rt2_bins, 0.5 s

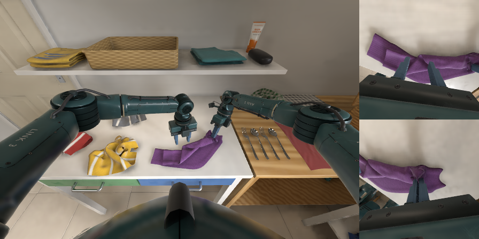R 544 -180 853, -24 24 -94, 67 -66 -34, 3. L 484 -13 887, 0 0 -100, 28 -96 0, 46. Base. Head 0 43. Camera 112 0 1367, 73 0 -68, 0 -100 0

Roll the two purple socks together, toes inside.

0 128 128 128 128 128 128 254 129 124 123 130 128 126 149 128 128 128 128 128
